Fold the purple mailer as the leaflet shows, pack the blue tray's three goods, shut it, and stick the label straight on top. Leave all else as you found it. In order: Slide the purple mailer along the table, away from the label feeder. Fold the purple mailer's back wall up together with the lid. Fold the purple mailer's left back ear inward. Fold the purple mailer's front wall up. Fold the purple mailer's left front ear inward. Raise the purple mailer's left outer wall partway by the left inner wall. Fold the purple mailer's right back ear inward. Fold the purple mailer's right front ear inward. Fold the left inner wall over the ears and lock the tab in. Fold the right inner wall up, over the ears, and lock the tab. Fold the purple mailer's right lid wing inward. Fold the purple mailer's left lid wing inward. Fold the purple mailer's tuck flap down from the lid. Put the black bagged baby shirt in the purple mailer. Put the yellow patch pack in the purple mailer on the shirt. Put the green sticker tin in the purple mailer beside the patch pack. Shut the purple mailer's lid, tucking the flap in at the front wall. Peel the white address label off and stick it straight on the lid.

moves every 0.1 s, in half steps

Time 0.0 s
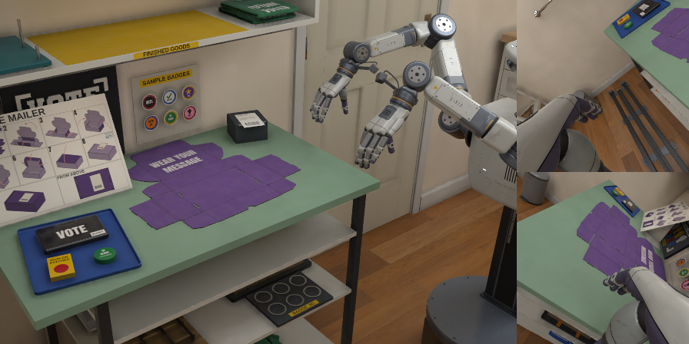C528 R561703739500600500420500439096t515488623i521606624m504606625r487607622l472604602e653645788 L576679615500600500580500561096t515512623i521394624m504394625r487393622l472396602e664667597

hold
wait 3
Re499492501 L500502500e500496494
Le500494492
R500502500
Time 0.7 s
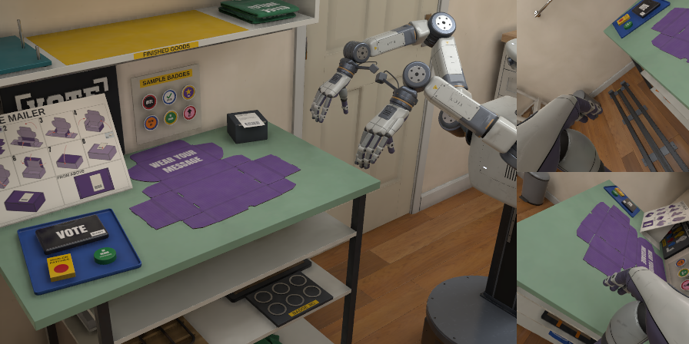C528 R561703739500600500421500439096t515488623i521606624m504606625r487607622l472604602e653644788 L576680615500600500579500561096t515512623i521394624m504394625r487393622l472396602e664666596

Re497488500 Le501494493
Re496484502 Le500492492
Re496478502 Le500490489
Re496480502 Le500490489
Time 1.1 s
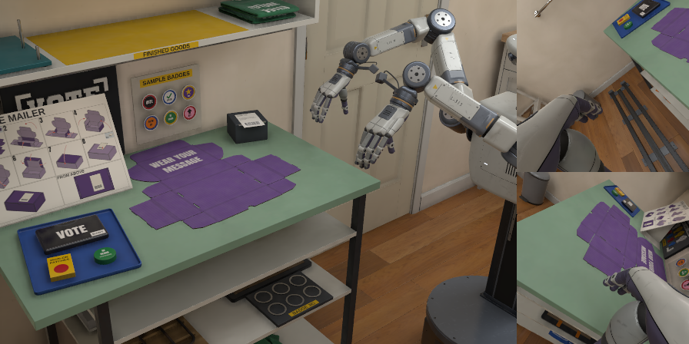C528 R561703739500600500420500439096t515488623i521606624m504606625r487607622l472604602e652641788 L576680615500600500579500561096t515512623i521394624m504394625r487393622l472396602e664664594

Re494478500 Le500488489
Re493476502 Le500488489
Re493474502 Le500486489
Re490472502 Le501486487
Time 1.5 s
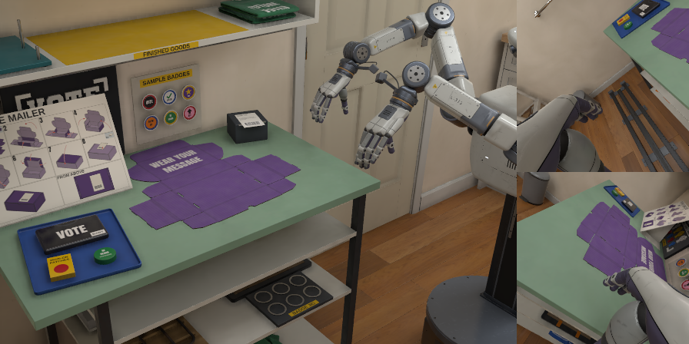C528 R561703739500600500421500439096t515488623i521606624m504606625r487607622l472604602e651636789 L576680615500600500579500561096t515512623i521394624m504394625r487393622l472396602e664662592

Re490470502 Le501486487
Re489466500 Le501484487
R500502500e489466500 Le501484487
Re486464501 Le501482487
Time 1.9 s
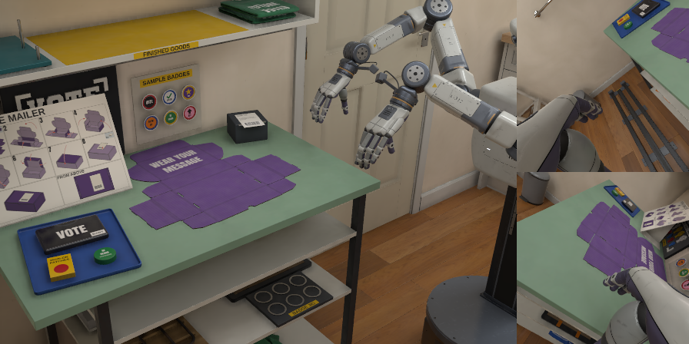C528 R561703739500600500421500439096t515488623i521606624m504606625r487607622l472604602e649630789 L576680615500600500580500561096t515512623i521394624m504394625r487393622l472396602e664659589

Re483462501 Le501482487
Re483460501 Le501480487
Re482460499 L500502500e500480489
Re480460498 Le500480489
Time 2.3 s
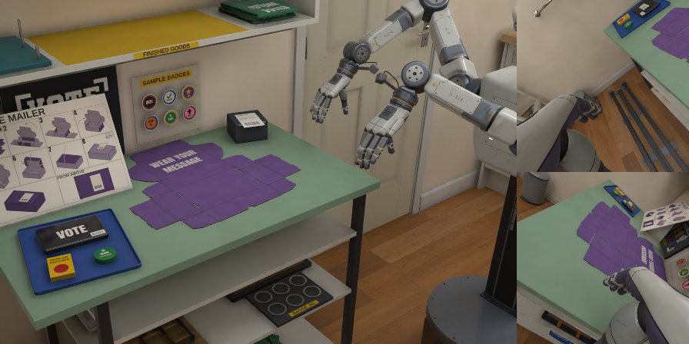C528 R561704739500600500420500439096t515488623i521606624m504606625r487607622l472604602e645622789 L576680615500600500579500561096t515512623i521394624m504394625r487393622l472396602e664655587

Re479460497 Le501478490
Re479462497 Le501480490
Re479462497 Le500480492
Re476462497 Le500480492
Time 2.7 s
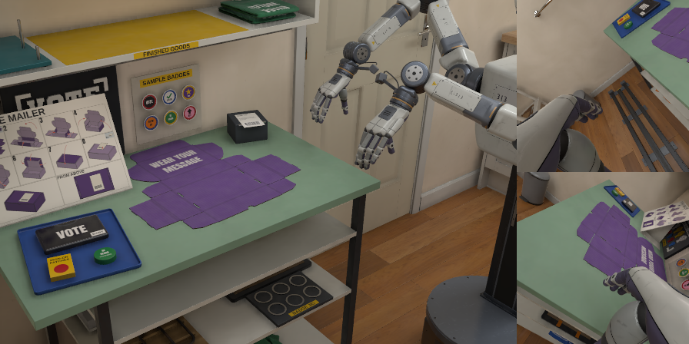C528 R561703739500600500420500439096t515488623i521606624m504606625r487607622l472604602e641614788 L576680615500600500579500561096t515512623i521394624m504394625r487393622l472396602e664650585

Re474462495 Le501480493
Re474462495 Le501480493
Re473462494 Le501480493
Re470462494 Le500480494
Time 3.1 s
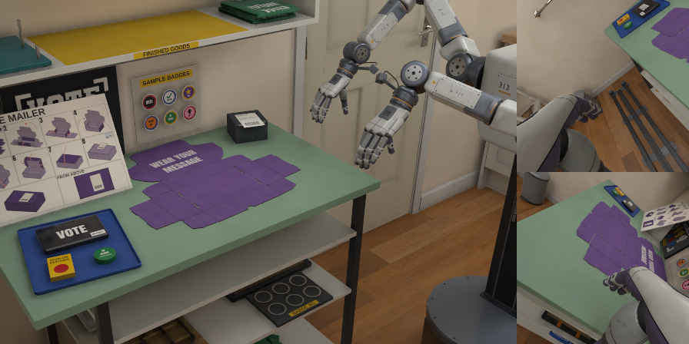C528 R561703739500600500421500439096t515488623i521606624m504606625r487607622l472604602e636606788 L576680615500600500580500561096t515512623i521394624m504394625r487393622l472396602e664646583

Re469462493 Le500478494
Re467462492 Le501478496
Re466464490 Le501478496
Re465464487 Le501478496
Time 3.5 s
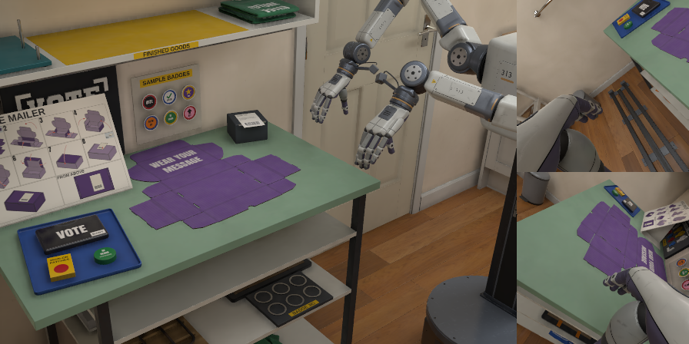C528 R561703739500600500421500439096t515488623i521606624m504606625r487607622l472604602e629599786 L576680615500600500579500561096t515512623i521394624m504394625r487393622l472396602e664642582

Re465466487 Le501478496
Re465468487 Le500480497
Re465470487 Le501480499
Re464470486 Le501480499
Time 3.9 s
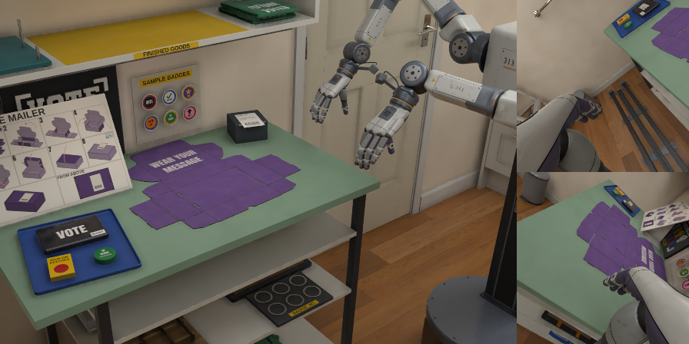C528 R561703739500600500421500439096t515488623i521606624m504606625r487607622l472604602e622592784 L576680615500600500579500561096t515512623i521394624m504394625r487393622l472396602e664638582

Re465472487 Le501478499
Re465474487 Le501480499
Re467476489 Le500480500
Re467478489 Le500480500
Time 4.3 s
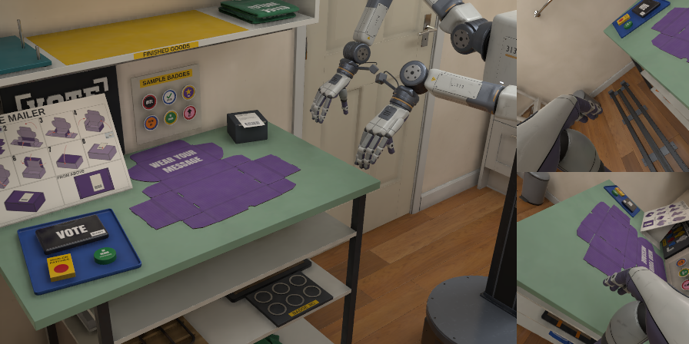C528 R561703738500600500421500439096t515488623i521606624m504606625r487607622l472604602e615587781 L576680615500600500579500561096t515512623i521394624m504394625r487393622l472396602e665633582

Re468480490 Le500480500
Re470482491 Le501480501
Re471484493 Le501478501
Re474486495 L500498500e501478501
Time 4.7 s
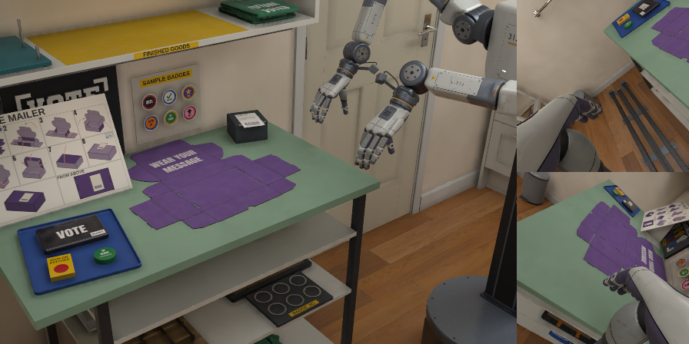C528 R561703739500600500421500439096t515488623i521606624m504606625r487607622l472604602e609584779 L576680615500600500579500561096t515512623i521394624m504394625r487393622l472396602e665629582

Re476488497 Le500480503
Re477490498 Le500480503
Re479492499 Le500478503
R500498500e483494501 Le500480503
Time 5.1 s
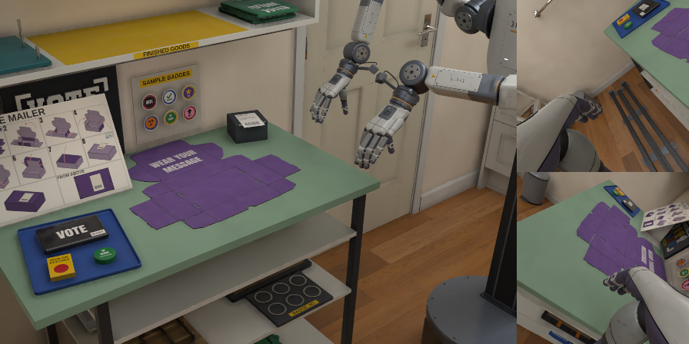C528 R561704738500600500421500439096t515488623i521606624m504606625r487607622l472604602e604582779 L576680615500600500580500561096t515512623i521394624m504394625r487393622l472396602e665625582

Re487494502 Le500484503
Re490496502 Le500486503
Re492498503 Le500488503
Re494498503 Le500490503
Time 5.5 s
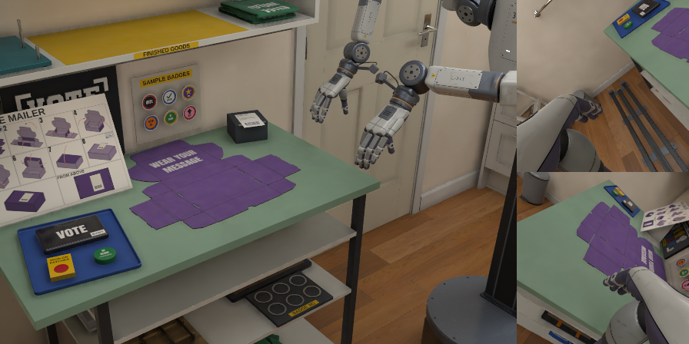C528 R561703739500600500421500439096t515488623i521606624m504606625r487607622l472604602e602581779 L576680615500600500579500561096t515512623i521394624m504394625r487393622l472396602e665622583

Re494498503 Le500490503
L500498500
Re496498502 Le500492503
hold
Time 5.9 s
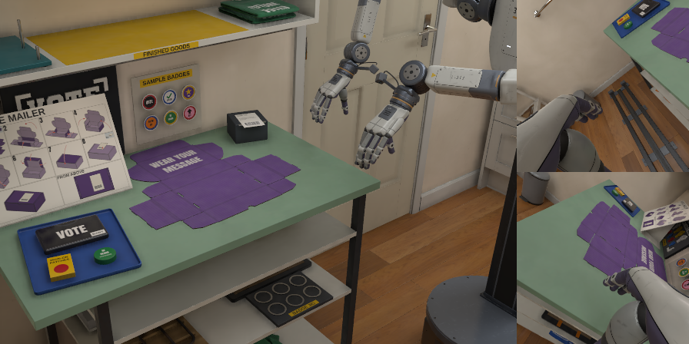C528 R561703738500600500421500439096t515488623i521606624m504606625r487607622l472604602e601581780 L576679615500600500580500561096t515512623i521394624m504394625r487393622l472396602e665620583

R500498500e497498503 Le501492501
hold
hold
hold
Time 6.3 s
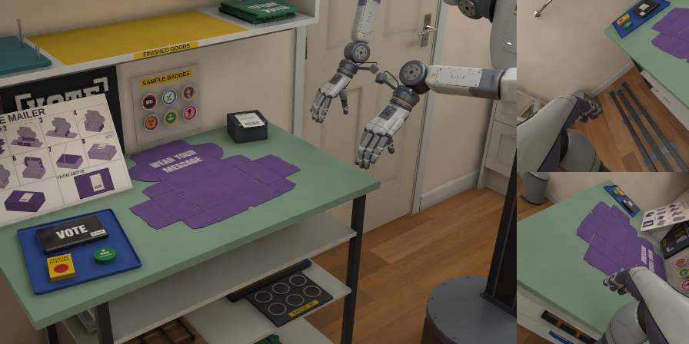C528 R561703739500600500421500439096t515488623i521606624m504606625r487607622l472604602e601581780 L576680615500600500580500561096t515512623i521394624m504394625r487393622l472396602e665620584

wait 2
R500500500 L500500500
Re497500503 Le500492503
Re497502506 Le500488503
Re498502509 Le500484506
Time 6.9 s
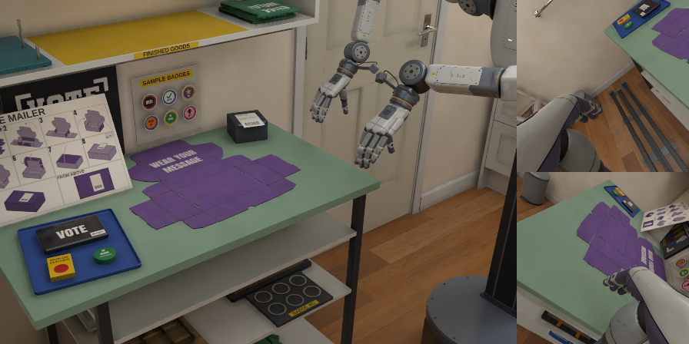C528 R561703738500600500421500439096t515488623i521606624m504606625r487607622l472604602e600581781 L576679615500600500579500561096t515512623i521394624m504394625r487393622l472396602e665618584

Re499504510 Le500486506
Re500504511 Le500480508
Re503508514 Le500480508
Re505508515 Le500480508
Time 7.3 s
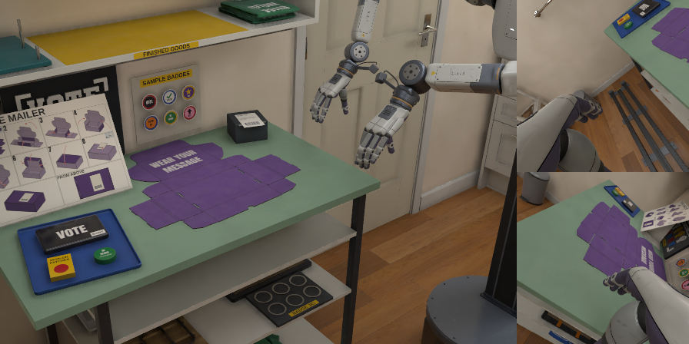C528 R561703738500600500421500439096t515488623i521606624m504606625r487607622l472604602e600582783 L576679615500600500579500561096t515512623i521394624m504394625r487393622l472396602e665614585

Re508508515 Le500482508
Re511508515 Le500484508
R500498500e512506514 Le500486506
R500498500e507504510 Le502490504
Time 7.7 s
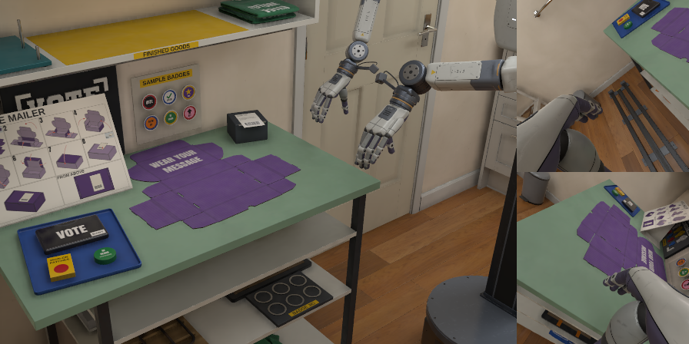C528 R561703739500600500421500439096t515488623i521606624m504606625r487607622l472604602e602583786 L576680615500600500580500561096t515512623i521394624m504394625r487393622l472396602e665611587

Re504502504 L500498500
hold
hold
hold
hold
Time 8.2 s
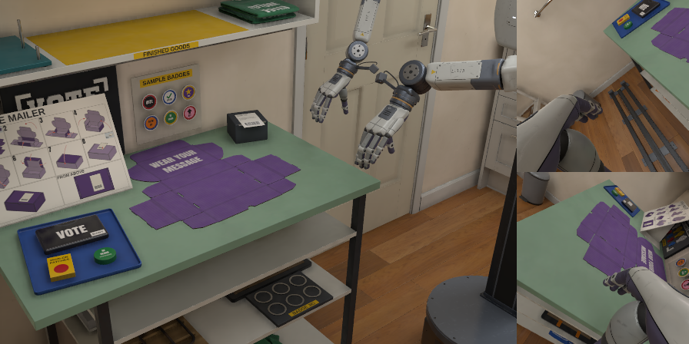C528 R561703739500600500421500439096t515488623i521606624m504606625r487607622l472604602e603584787 L576680615500600500579500561096t515512623i521394624m504394625r487393622l472396602e665611587

Lt505497501i500497499m500499500
Lt534476501i501487494m500492499r500497499
Lt557446489i503478488m500478495r499488496l498496497
Lt553420469i505468477m500465486r497476488l494493495
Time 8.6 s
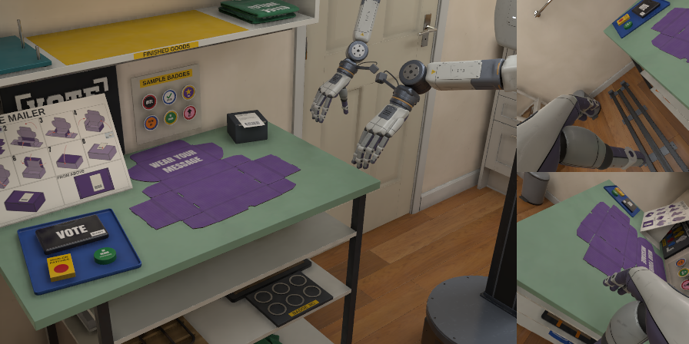C528 R561703738500600500421500439096t515488623i521606624m504606625r487607622l472604602e603584787 L576679615500600500579500561085t562479620i523379617m504378623r487385619l471395602e665611587

Lt516411454i505474479m500468484r496472484l491487489
Lt485433461m500480486r497480487l490484486
Li501496495m500490491r498490492l493489489
Lt488488493i500497496m501493493r499495494
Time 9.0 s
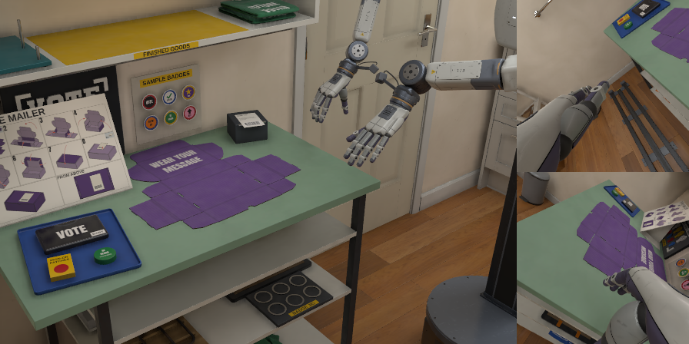C528 R561703738500600500421500439096t515488623i521606624m504606625r487607622l472604602e603584786 L576679615500600500579500561030t560399576i527358599m504351606r483361604l461382591e665611587

Lt493496498r499496495l499497496
Rt505503501i500503499 Li500498498r499495494l499495494
Rt534524502i501513494m500508499r500503499 Lt497498499m500499499l499495494
Rt557554489i503522488m500522494r499512496l498504497
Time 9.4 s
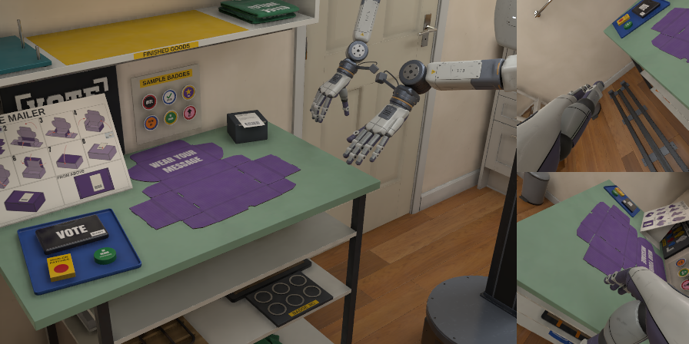C528 R561703738500600500421500439096t535500625i522613621m504611625r487608621l472604602e603584786 L576679615500600500579500561030t556396575i527356596m505347602r482356598l461379588e665611587

Rt553580469i505532477m500535486r497525488l494507495
Rt516589453i504526479m500532484r496528484l491513489
Rt486567461m501522486r497520486l490516486 Lt501500500
Ri501504495m501513489r498510491l493511489
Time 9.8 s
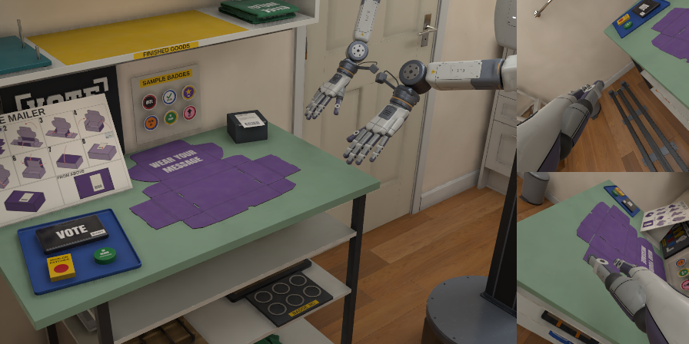C528 R561703738500600500421500439034t567596578i526642599m504648607r484638605l463617592e603584786 L576679615500600500579500561030t557396574i527356597m505347602r482355597l461379588e665611587

Rt484513494i501503496r499506493l496506493
Rt492504498r499506493l499503496
R520496493499502504500l499505494 L524502492501502499500t498500500
R553490481495506509500 L561508478504506498500
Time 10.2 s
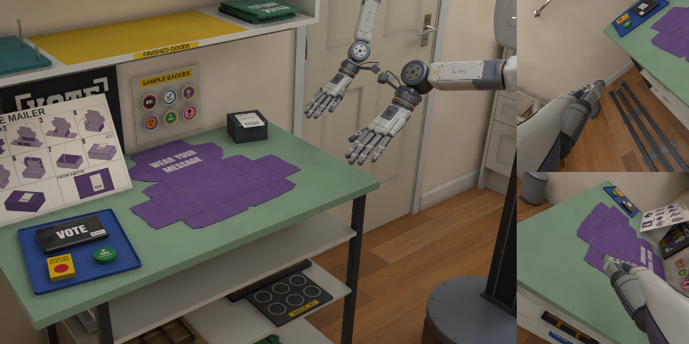C528 R563703738498600499420498440029t555604574i526642599m505653603r483644597l461620589e603583787 L579680614501600500580499560031t558397574i527356597m505347602r482355597l461379588e666611586

R581482468493510513500i500503496 L596514463507510498500t499500500e574500419
R595480462492512514500t501500500 L613516460510512498500t498499500e590498414
R597480462492512514500t500501500l500499500 L614514458510512498500t500499500e597498421
R595484465492512514500 L612516461508510497500t498499500e599498431
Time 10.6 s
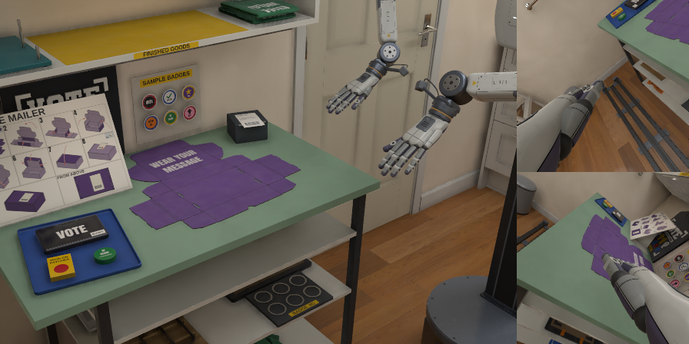C528 R582699730488599494416487447029t556604574i526642599m505653603r482645597l461620589e604583787 L601683606501600506585495553030t556396574i527356597m505347602r482355597l461379588e683611570

R592484465492510514500i501502498 L609516464508512497500t501500500e601496440
R593484466492510514500i501503496l499504495 L609516464510512495500t499500500e604490446
R595482465492510514500t501499500i501502497e581578547 L612516461510512495500e608486453
R596482463492512514500l499504495e592584541 L612516461508510497500e610484460
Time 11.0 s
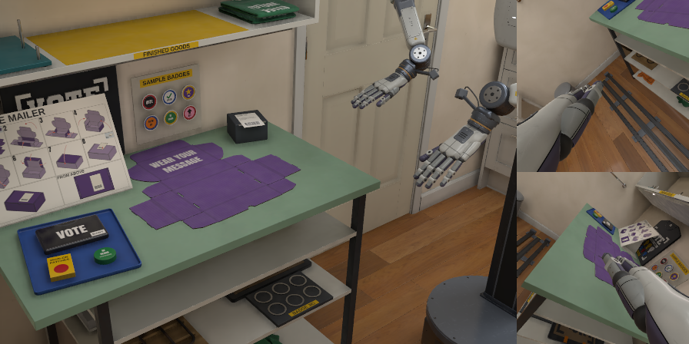C528 R600695723477597491415475455030t555604574i527644596m505653603r482645597l461620588e616595796 L624686599504599512588491546030t555396574i527356597m505347602r482355597l461379588e705609559

R593482461491512516500t501500500i500499501 L613518460508512497500e613482468
R592484462491510516500 L612516461510512498500e614478477
R575486471492508512500 L610516463508512497500
R542492484t499500500 L609516464508510497500l500501500
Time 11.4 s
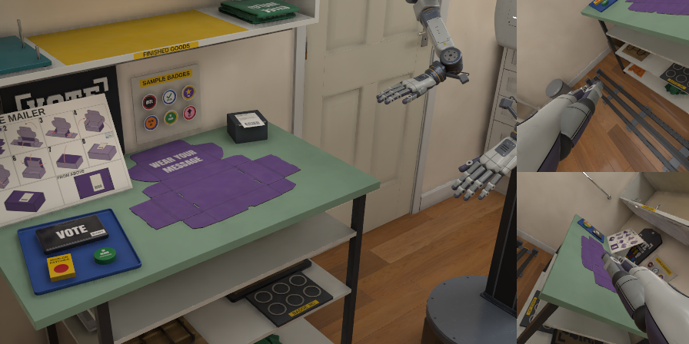C528 R617692716467593487415464462030t556604574i527643597m505653603r483645597l461620588e637612802 L647689592507598517592487537030t555396574i527356597m505347602r482355597l460379588e728605553

R511500494499502501500 L609516461508510497500
R499502499 L607518460510512495500
L588514467508510497500l499496495
R499500501 L547506484
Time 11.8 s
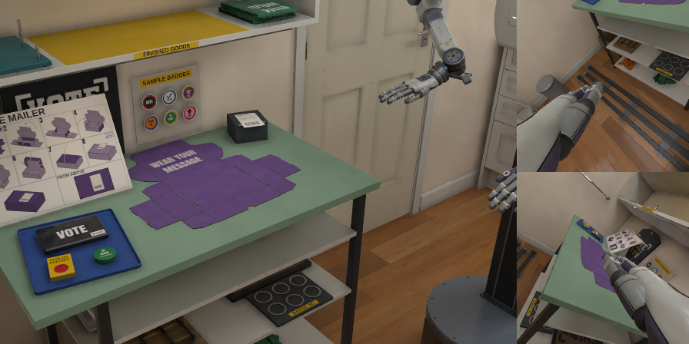C528 R617692716466593487414464463030t555604574i527643597m505653603r482645597l461620588e639614802 L666692585510597522594484530030t555396574i527356597m505347602r482355597l461381590e749599554

L515502495
L499500501
hold
hold
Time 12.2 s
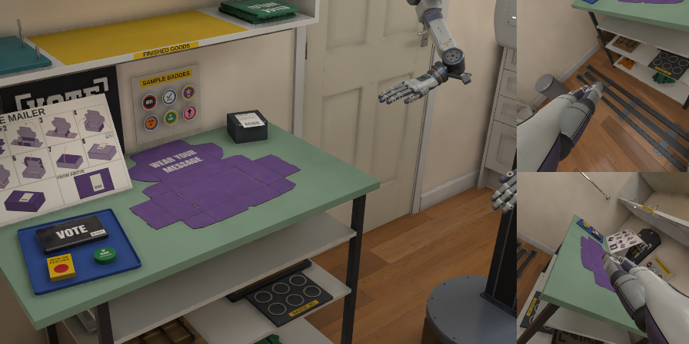C528 R617692716466593487414464463030t555604574i527643597m505653603r482645597l461620588e639614802 L667692585510597522594483530030t555396574i527356597m505347602r482355597l460379588e751598555

hold
hold
L496500502499502501500
L490500505499504501500
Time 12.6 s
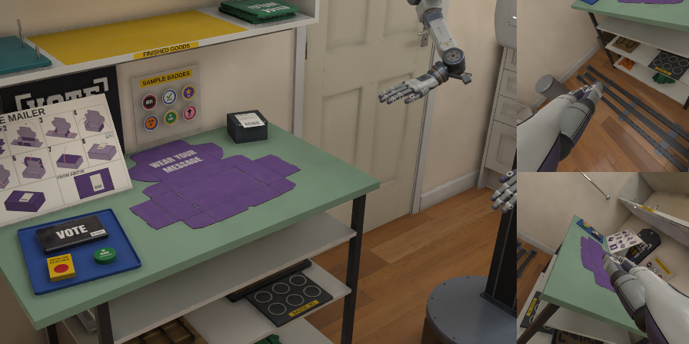C528 R617692716466593487414464463030t555604574i527643597m505653603r482645597l461621588e639614802 L667692585510597522594484529030t555396574i527356597m505347602r482355597l460379588e751599555

L485498508496508502500
L478498512496512502500e484514499
L472496515494516503500e485524502
L465498520493520505500e483532504
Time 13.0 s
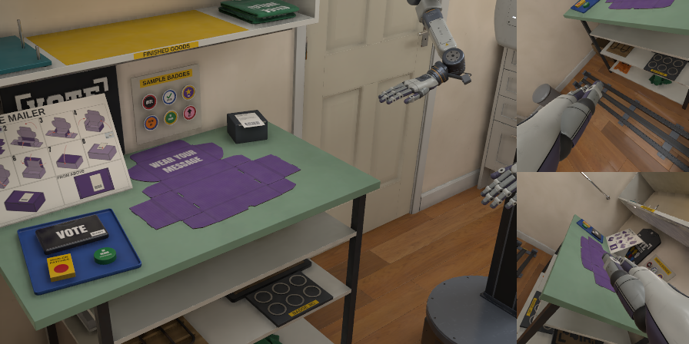C528 R617692716466593487414464463030t555604574i527643597m505653603r482645597l461621588e639614802 L662692587510598518597486521030t555396574i527356597m505347602r482355597l460379588e748601554

L460494523492522506500e482538505
L456494527492522506500e479544508
L455492529490524507500e479548511
L452490532490526507500e481554515
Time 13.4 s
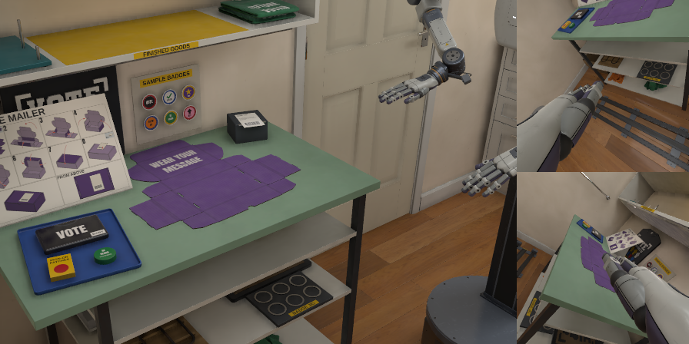C528 R617692716466593487414464463030t555604574i527643597m505653603r482645597l460621588e639614802 L653690593508599510599492505030t555396574i527356597m505347602r482355597l460379588e744610556

L452490532492524509500e482560519
L453488530493522510500e487566526
L456488527493522510500e493570531
L461486521493520510500l500501500e496570537
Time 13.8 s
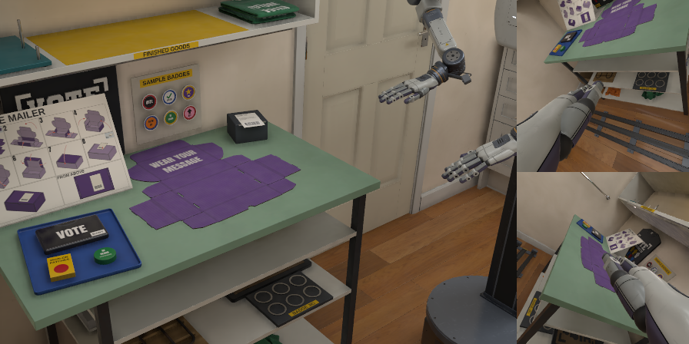C528 R617692716466593487414464463030t555604574i527643597m505653603r482645597l460621588e639614802 L643688598503600504599498489030t555396574i527356597m505347602r482355597l460379588e741623561

L468488514495518509500e500570541
L478492507495514509500e508570548
L486496498496512507500l499496495e514570553
L495500490497508506500e518566557
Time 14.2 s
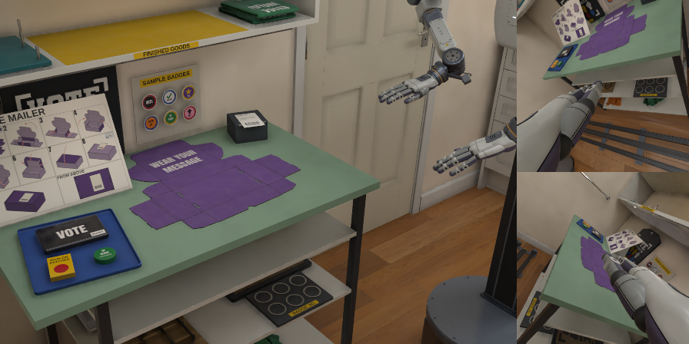C528 R617692716466593487414464463030t555604574i527643597m505653603r482645597l460621588e639614802 L639686599498600501598503480030t555396574i527356597m505347602r482355597l461381590e742637570

L504504484497506506500e522562561
L513510477497504503500e527556563
L523516472e528550564
L531520469499502499500e530544562
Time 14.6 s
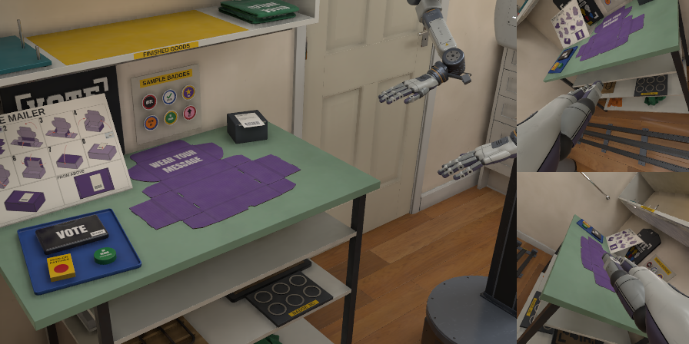C528 R617692716466593487414464463030t555604574i527643597m505653603r482645597l460621588e639614802 L642689594496600500597504477030t555396574i527356597m505347602r482355597l460379588e747648583

L538522470e531536561
Rl500499500 L544526470500500497500e531530558
L545526471e528524553
L544524475498498496500e525518544
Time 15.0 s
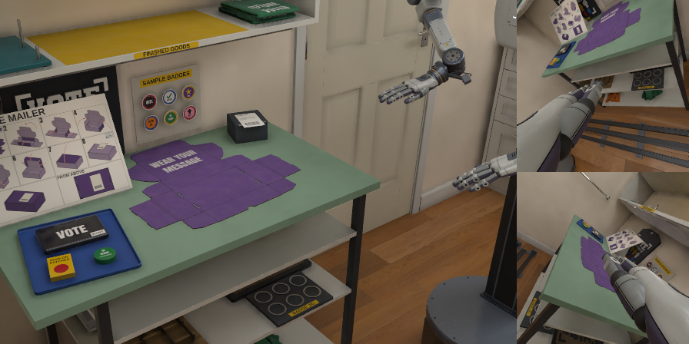C528 R617692716466593487414464463030t555604574i527643597m505653603r482645597l461619590e639614802 L651694588497600501597503477030t555396574i527356597m505347602r482355597l460379588e754655594

Rl499504495 L540522480e521514539
L533518484498500496500e517510532
L528516487500500497500e512508525
L518510492500500497500e508504515
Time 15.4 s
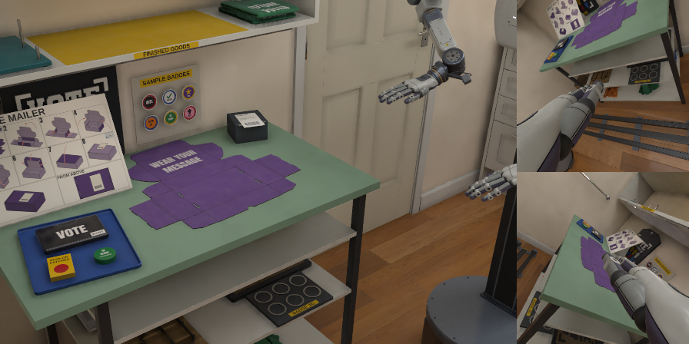C528 R617692716466593487414464463030t555604574i527643597m505653603r482645597l460621588e639614802 L657697585499600500597501478030t555396574i527356597m505347602r482355597l460379588e757657601

hold
L501500499
L500500500
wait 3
R497502500503500500500
R493504502506500500500
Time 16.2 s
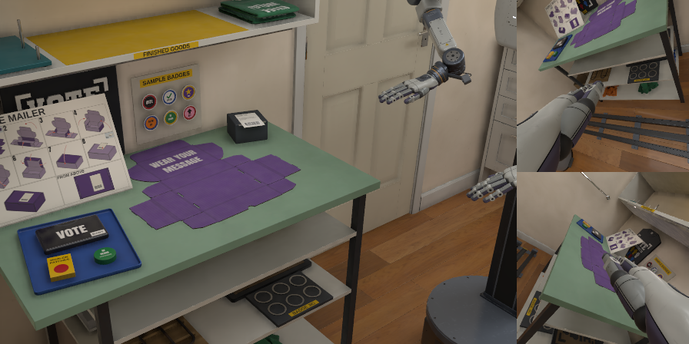C528 R617692716466593488414464462030t555604574i527643597m505653603r482645597l460621588e639614802 L658698585500600500597500478030t555396574i527356597m505347602r482355597l460379588e758657602

R486508501510502501500 Ll500501500
R479512502514502499500
R473518503521504498500
R470520503525502496500e508528491 Ll499496495
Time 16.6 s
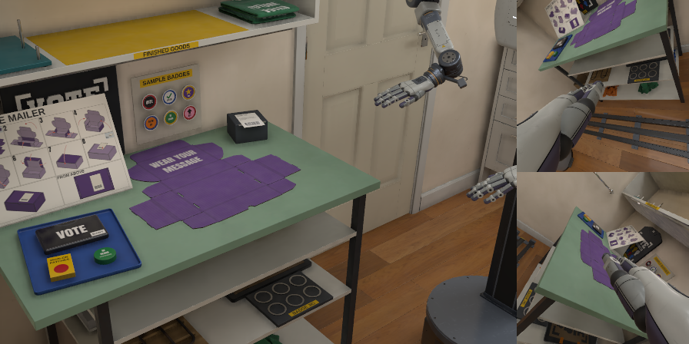C528 R613694717467594497414468461030t555604574i527643597m505653603r482645597l460621588e639617801 L658698585500600500597500478030t555396574i527356597m505347602r482355597l461382591e758657602

R470522500527502495500e512536487
R469522499528500490500e509536484
R469522493531496487500e505540480
R471520484530492482500e503546476
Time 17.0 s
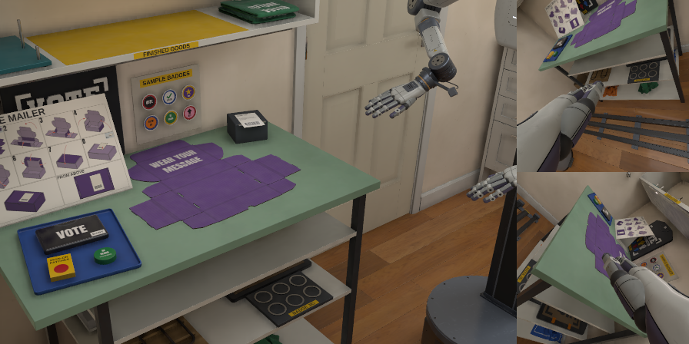C528 R607699717473595517412482455030t555604574i527643597m505653603r482645597l460621588e641624797 L658698585500600500597500478030t555396574i527356597m505347602r482355597l460379588e758657602

R475518477529488478500l500499500e500550470
R479514470526484475500e499550466
R486508460521478471500e497550462
R491502448516470468500l499504495e493550458
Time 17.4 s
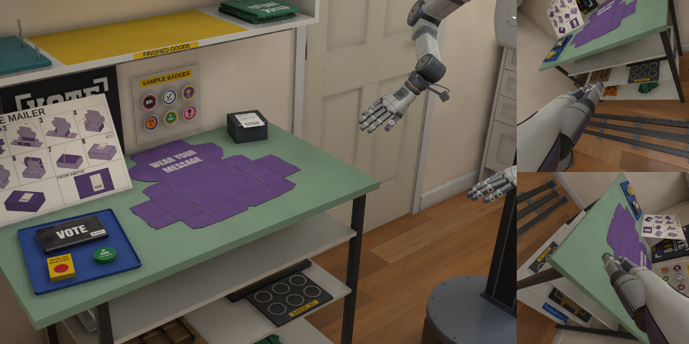C528 R603702712487594532417507445030t555604574i527643597m505653603r482645597l461618591e641635790 L658698585500600500597500478030t555396574i527356597m505347602r482355597l460379588e758657602

R493494439510464468500e490548455 Ll500498497
R494484432503458470500e489546452
R497476427499454472500e488544451
R501468422492450473500e484540450
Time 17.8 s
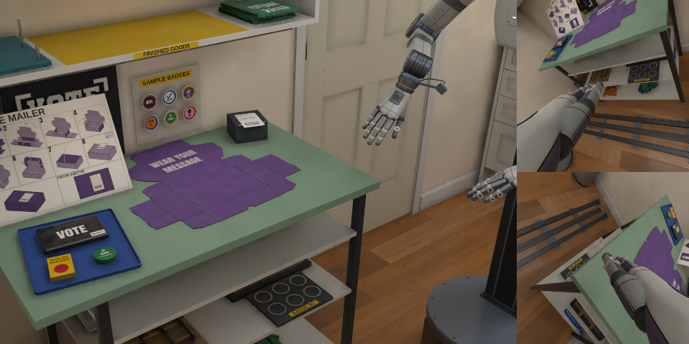C528 R602699699497594534439525425030t555604574i527643597m505653603r482645597l460621588e638644781 L658698585500600500597500478030t555396574i527356597m505347602r482355597l461379588e758657602

R502460421486448479500e482534451
R502454423482448484500e482530451
R504450428480448487500e484528453
R504450433478452491500l500502497e484524455
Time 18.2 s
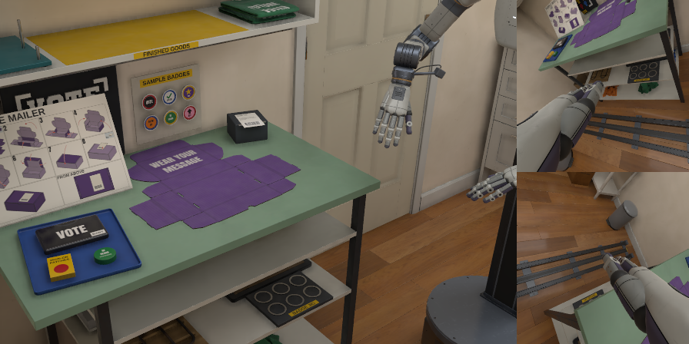C528 R603691682499597523473522406030t555604574i527643597m505653603r482645597l460621588e635651770 L658698585500600500597500478030t555396574i527356597m505347602r482355597l461379588e758657602

R502452442479458494500e486518460
R502456450479464497500e487514467
R503462462482470499500e489510474
R503470470486476501500e492508479
